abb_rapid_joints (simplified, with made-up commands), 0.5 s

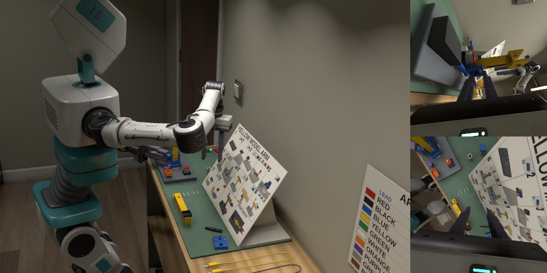R joints 108 61 -94 108 -78 99 7, 422 -297 1006, 0 0 -100, 65 -76 0, 50. L joints 1 47 -42 115 148 -20 155, 386 15 882, 42 -91 0, 0 0 100, 25. Torso joints 341. Base. Camera -354 -1464 1706, 49 77 -40, 85 -53 3
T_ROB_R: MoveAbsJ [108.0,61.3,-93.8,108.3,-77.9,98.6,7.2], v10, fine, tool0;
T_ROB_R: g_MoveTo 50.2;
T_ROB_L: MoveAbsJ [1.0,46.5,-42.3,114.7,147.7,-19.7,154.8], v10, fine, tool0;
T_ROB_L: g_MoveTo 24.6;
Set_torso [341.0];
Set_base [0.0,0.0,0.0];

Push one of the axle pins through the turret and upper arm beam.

T_ROB_L: MoveAbsJ [1.6,46.2,-42.6,114.4,147.6,-19.2,155.1], v10, fine, tool0;
T_ROB_L: g_MoveTo 13.8;
Set_base [0.0,-0.1,0.0];
